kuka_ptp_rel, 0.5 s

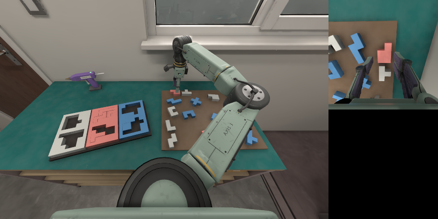R joints 51 98 -83 84 -82 98 -56, 792 -81 73, 0 1 -100, 100 0 0, 53. Torso joints 592. Base. Head 0 50. Camera 233 0 517, 64 0 -77, 0 -100 0

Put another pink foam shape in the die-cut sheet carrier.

PTP_REL {A1 -0.02, A2 -0.50, A3 -0.60, A4 0.34, A5 -0.68, A6 -0.74, A7 0.28}
